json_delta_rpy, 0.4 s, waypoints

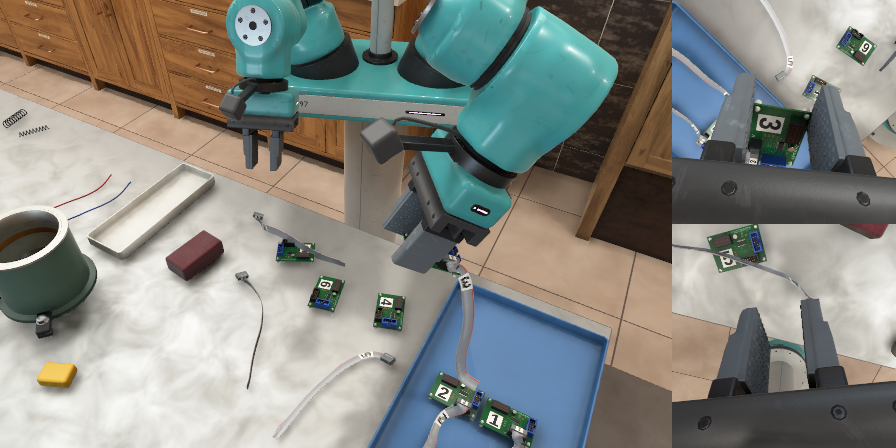R 586 -118 942, 35 0 -94, 6 -100 3, 25. L 821 105 1036, 15 -48 -87, -96 -26 -3, 39. Camera 1184 95 1395, -72 -13 -68, -16 99 -1

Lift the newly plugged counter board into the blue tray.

{"right": {"position": {"x": -18.9, "y": -14.3, "z": -79.8}, "rotation": {"roll": -11.3, "pitch": -0.7, "yaw": 1.0}}, "left": {"position": {"x": 48.3, "y": 47.9, "z": -28.6}, "rotation": {"roll": 22.9, "pitch": -8.4, "yaw": -29.6}, "grip": 0.28}}
